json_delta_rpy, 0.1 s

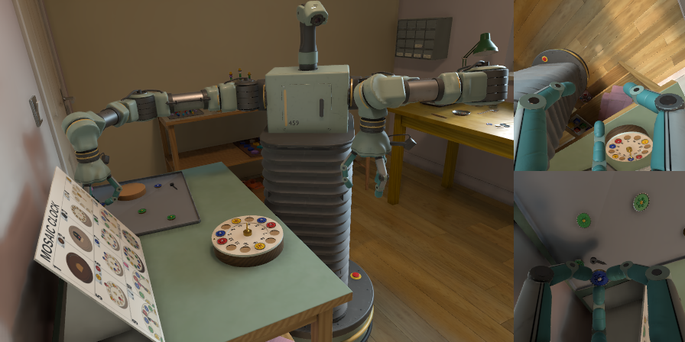R 493 -570 884, 0 0 -100, 35 94 0, 24, tips 0 -20 132, 17 10 132, -17 9 132. L 410 188 948, 0 0 -100, 90 44 0, 80, tips 0 48 147, 42 -24 147, -41 -24 146. Base. Camera 1308 112 1368, -89 -22 -39, -21 97 -6

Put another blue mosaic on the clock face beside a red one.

{"right": {"position": {"x": 0.8, "y": 27.9, "z": -0.3}, "rotation": {"roll": 0.3, "pitch": -0.2, "yaw": 1.9}, "grip": 0.06}}
